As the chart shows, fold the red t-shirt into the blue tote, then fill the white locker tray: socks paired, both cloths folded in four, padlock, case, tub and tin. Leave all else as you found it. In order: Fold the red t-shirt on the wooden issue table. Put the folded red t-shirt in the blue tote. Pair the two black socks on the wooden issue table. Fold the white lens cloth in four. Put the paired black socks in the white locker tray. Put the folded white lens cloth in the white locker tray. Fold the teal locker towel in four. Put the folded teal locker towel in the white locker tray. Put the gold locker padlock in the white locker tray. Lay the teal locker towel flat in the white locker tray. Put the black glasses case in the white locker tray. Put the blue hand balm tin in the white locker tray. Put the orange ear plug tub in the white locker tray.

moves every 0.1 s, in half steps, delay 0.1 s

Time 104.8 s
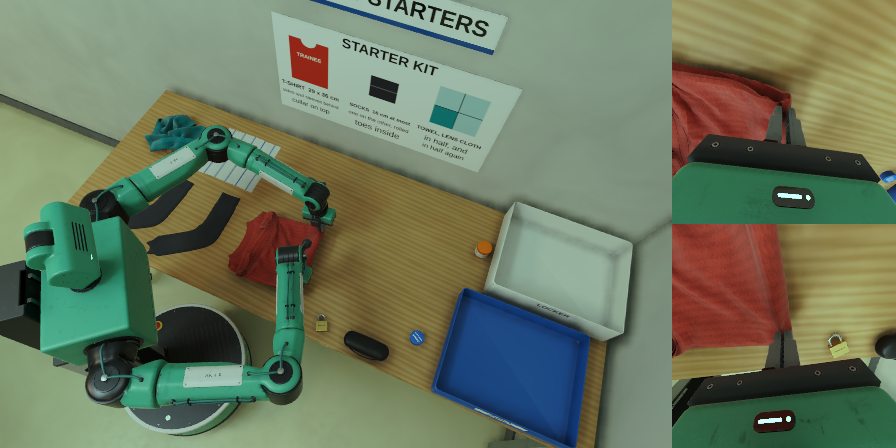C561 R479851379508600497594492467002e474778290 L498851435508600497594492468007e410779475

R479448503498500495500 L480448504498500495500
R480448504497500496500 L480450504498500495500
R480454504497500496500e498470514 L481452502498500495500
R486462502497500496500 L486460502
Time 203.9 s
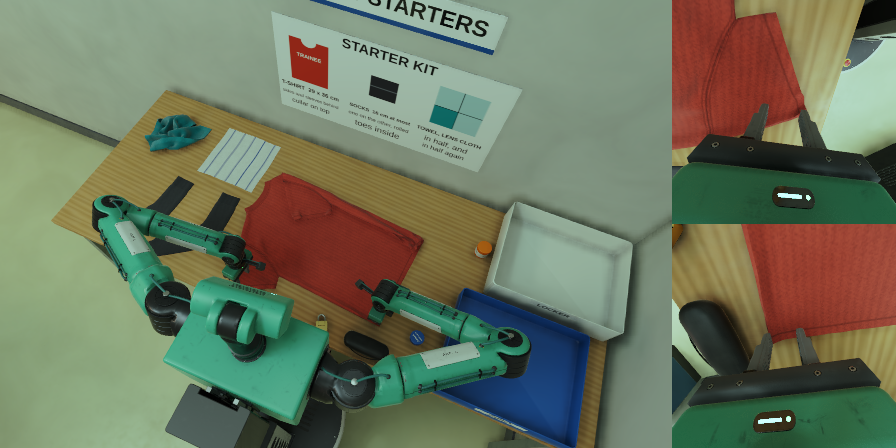C561 R549863355500600500547500588036e616771305 L427863391499600497453497412045e340783408

R500528500 L499526497
R499518497500500500500 L499518497e507504503
R499512497 L501512498
R500506500 L500506500
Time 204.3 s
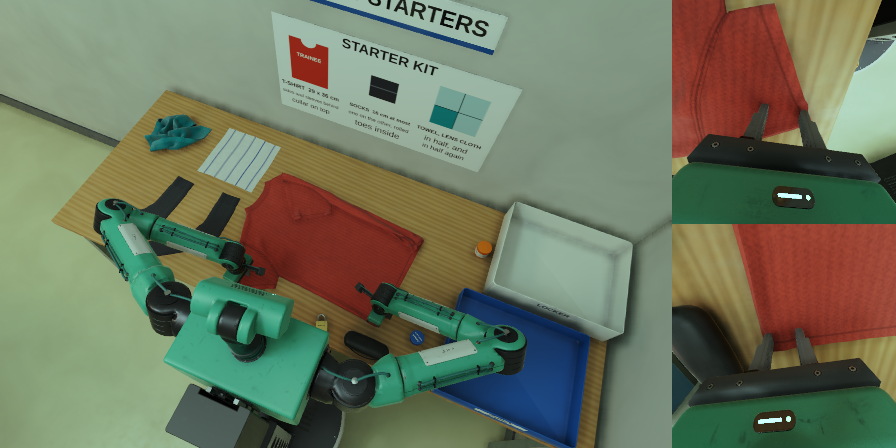C561 R549870355500600500547500588033e616773307 L427870390500600500453500412045e340786407

R501504498 L498504499500500500497
L498502499
hold
hold
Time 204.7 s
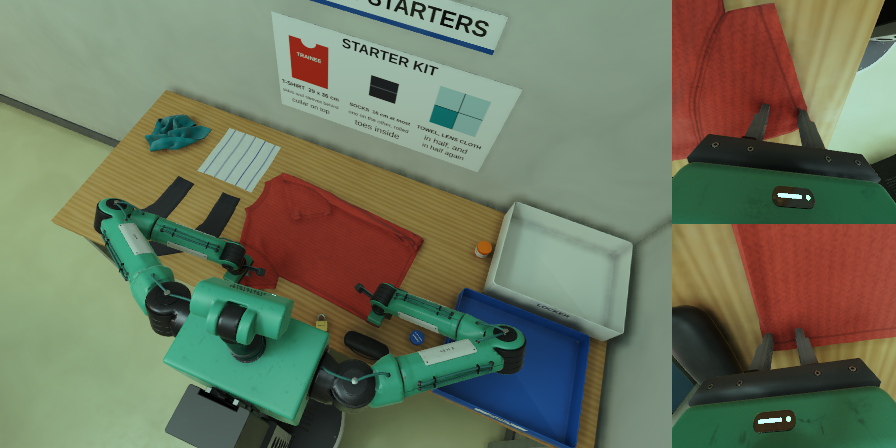C561 R549870355500600500547500588033e616773308 L428870391501600500453500412042e340786408

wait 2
R502504501500500500495 L499502502500500500493
R503504504500500500490 L502502505500500500490
R504504506 L503502508501500503490
R504504506502500501493 L503502508501500503490
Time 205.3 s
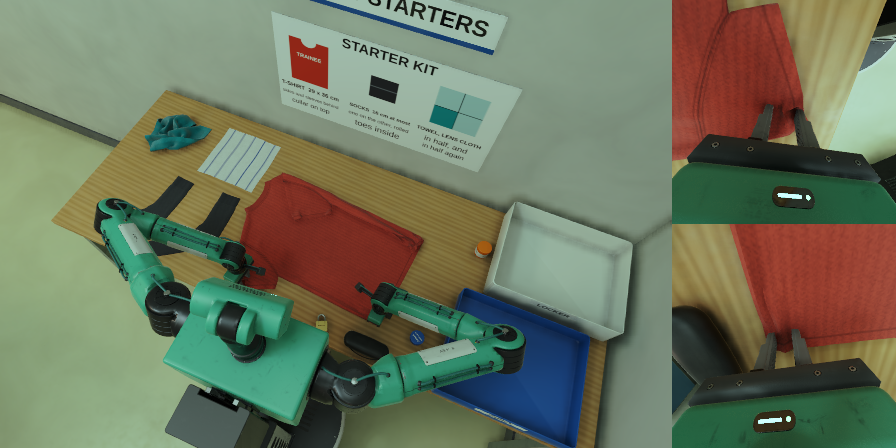C561 R549870355500600499547501588023e616773308 L428870391501600500452500412032e341786408

R504504506 L505502509
R505504504501500498494 L504502506500498500490
R505504504 L504502506500498500490
R504504506500500500497 L504502506500500500495
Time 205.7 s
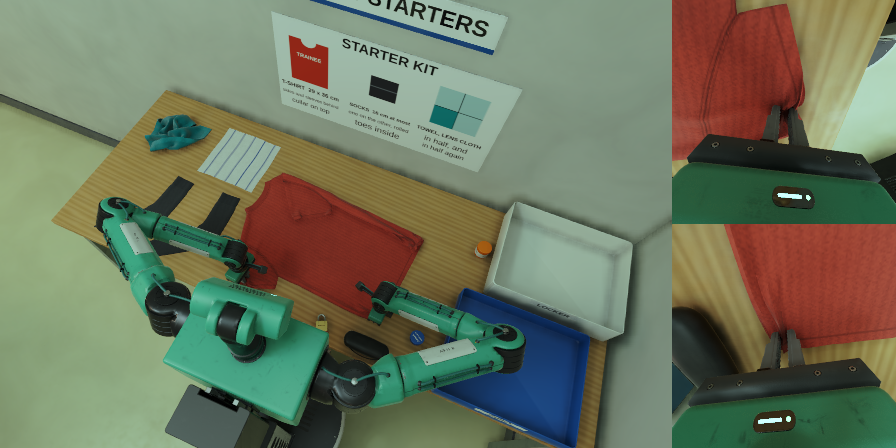C561 R549870357500600500547500588011e615773308 L429870393500600500453500412013e342786409

R504504506 L505502509
R505504504500500500495 L505502509500500500495
R505504504 L504502506
R504504506 L504502506
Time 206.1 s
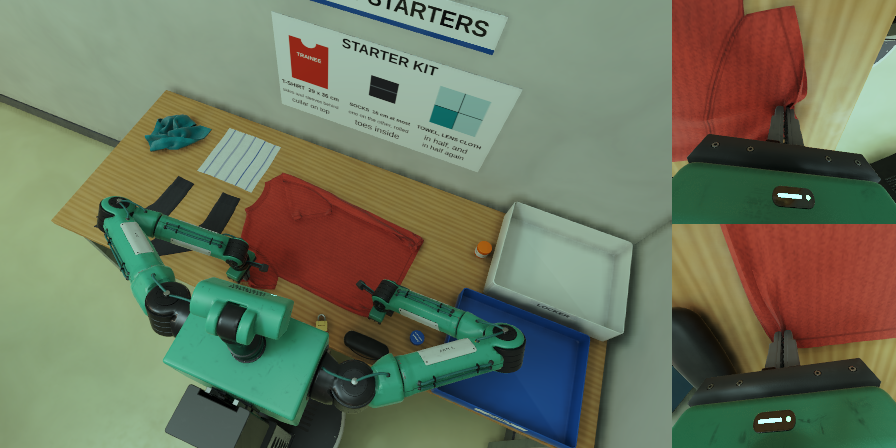C561 R550870358500600499547501588002e615773309 L429870394500600500453500412003e342786409

hold
hold
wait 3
R502498501499500502500 L501492503498500499500
R502492501496500503500 L502480505495500502500
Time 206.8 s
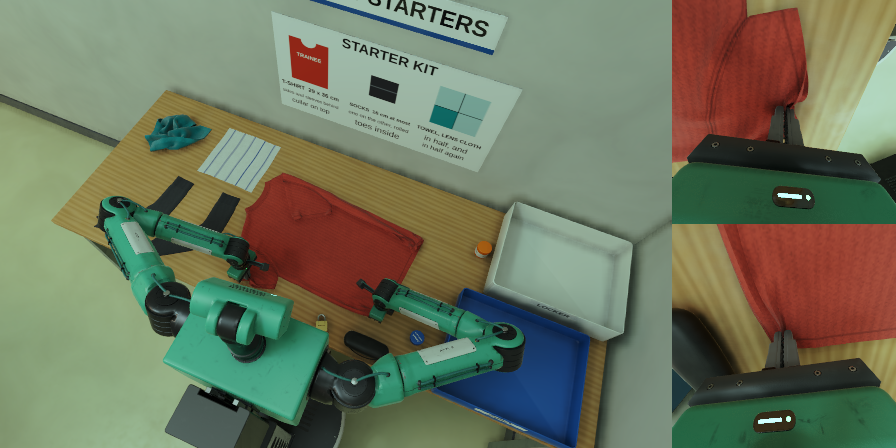C561 R550870358500600499547500588002e615773309 L430870395500600500453500412003e343786410

R502482501492500503500 L505464509491500505500
R501474503489500504500 L506452511489500506500
R501468503487500505500 L506446516487500505500
R500468504487500505500 L507448519487500505500
